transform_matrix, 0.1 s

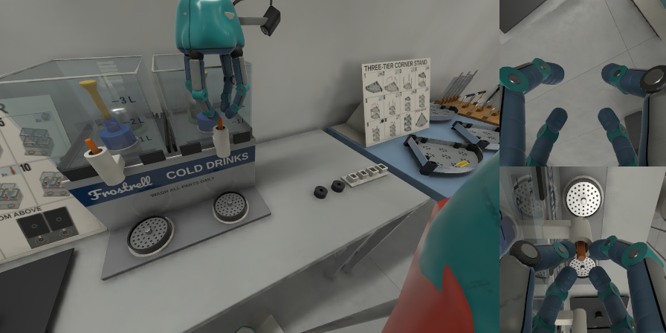R 379 -176 1006, -3 0 -100, -52 85 2, 20, tips 0 -17 123, 17 0 123, 0 17 123, -16 0 123. L 272 429 943, 1 0 -100, 0 -100 0, 45, tips 0 30 123, 29 0 123, 0 -29 123, -29 0 123. Base. Head -38 40. Camera 143 -52 1106, 60 -47 -64, -62 -79 0
right matrix: -0.852 -0.522 -0.028 0.379 -0.522 0.853 0.001 -0.176 0.023 0.016 -1.000 1.006; gripper: 0.020; thumb: 0.000 -0.017 0.123; index: 0.017 0.000 0.123; middle: 0.000 0.017 0.123; ring: -0.016 0.000 0.123
left matrix: 1.000 0.000 0.009 0.272 0.000 -1.000 0.002 0.429 0.009 -0.002 -1.000 0.943; gripper: 0.045; thumb: 0.000 0.030 0.123; index: 0.029 0.000 0.123; middle: 0.000 -0.029 0.123; ring: -0.029 0.000 0.123
base: 0.000 0.000 0.000
head: -0.665 0.697

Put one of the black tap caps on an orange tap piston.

right matrix: -0.851 -0.525 -0.025 0.364 -0.525 0.851 -0.002 -0.195 0.023 0.012 -1.000 1.015; gripper: 0.032; thumb: 0.000 -0.025 0.123; index: 0.025 0.000 0.123; middle: 0.000 0.025 0.123; ring: -0.025 0.000 0.123
left matrix: 1.000 0.000 0.009 0.272 0.000 -1.000 0.002 0.428 0.009 -0.002 -1.000 0.943; gripper: 0.046; index: 0.030 0.000 0.123; middle: 0.000 -0.030 0.123; ring: -0.030 0.000 0.123
